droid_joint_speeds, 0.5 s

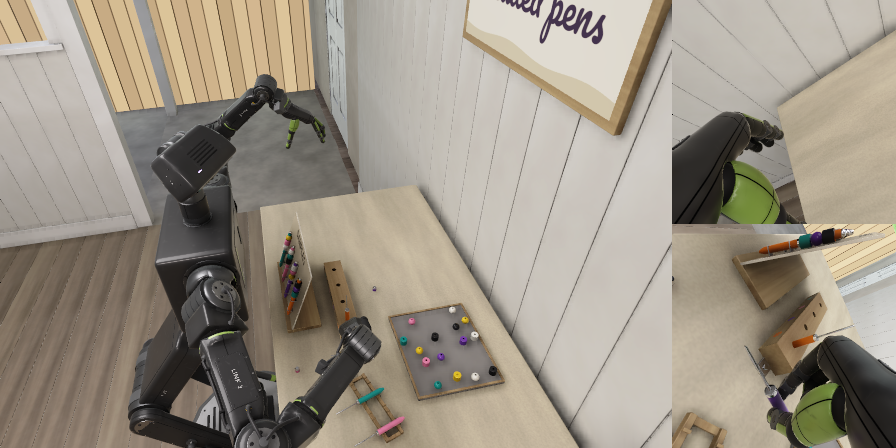R joints 48 76 -59 123 -73 54 105, 361 -210 73, 30 11 -95, -22 97 5, 1, tips 15 34 124, 16 56 125, 7 44 65, -10 41 57, -21 41 51. L joints 90 93 -44 116 -88 99 -151, 338 431 348, 0 0 -100, -99 -10 0, 96, tips 15 12 123, 21 -106 124, 4 -106 125, -13 -107 122, -28 -104 102. Torso joints 416. Base. Camera 205 -893 1035, 13 78 -62, 98 -20 -5

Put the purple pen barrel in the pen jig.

[0.37, -0.67, -0.10, -0.47, 0.06, 0.64, 0.73, 0.99, 0.002, 0.000, 0.000, 0.000, 0.000, 0.000, 0.000, 0.002, -0.003, 0.001, 0.003, -0.003, 0.000, 0.000, 0.000, 0.00, 0.00, 0.00, 0.00, 0.00, 0.00, 0.00, 0.00, 0.000, 0.000, 0.000, 0.000, 0.000, 0.000, 0.000, 0.000, 0.000, 0.000, 0.000, 0.000, 0.000, 0.000, 0.000, 0.000, 0.000, 0.000, 0.000]
